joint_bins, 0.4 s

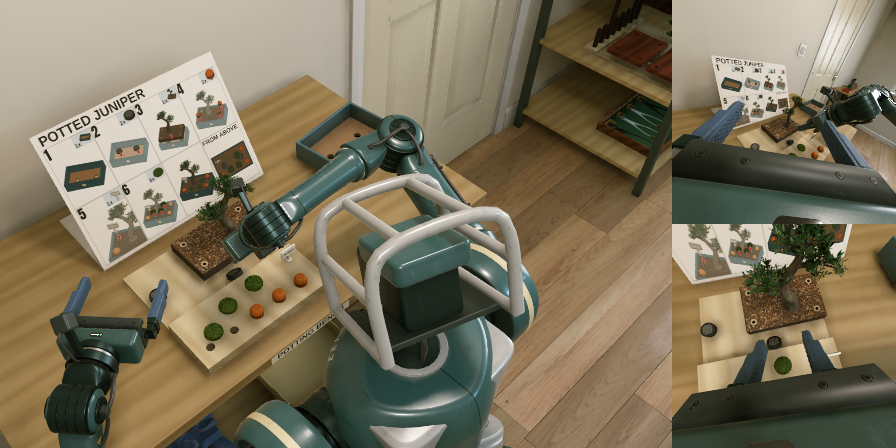R joints 106 18 -89 110 -110 99 89, 471 -36 948, 60 -14 -79, -5 -99 14, 49. L joints 29 45 22 132 -86 71 1, 405 230 1106, 66 -75 -7, -75 -66 4, 110. Torso joints 246. Base. Camera -284 447 1957, 48 -47 -74, -70 -72 0

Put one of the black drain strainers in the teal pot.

115 103 115 96 131 128 149 115 129 128 128 128 128 128 128 255 127 128 128 128
